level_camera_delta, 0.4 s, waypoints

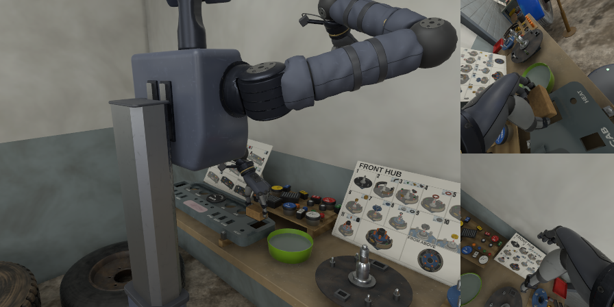R 342 53 1026, 0 100 0, 73 0 68, 96, tips 15 -12 123, 21 106 124, 4 106 125, -13 107 122, -28 104 102. L 82 519 1087, 0 100 1, -66 0 75, 42, tips 16 -9 125, 16 -87 126, 6 -45 63, -10 -43 56, -22 -42 51. Base. Camera 1492, -1 27 96, 100 3 0

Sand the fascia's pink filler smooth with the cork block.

R501500499 L408494567500503501485t503460491i503539492m500500500r500500500l500500500 B500500500
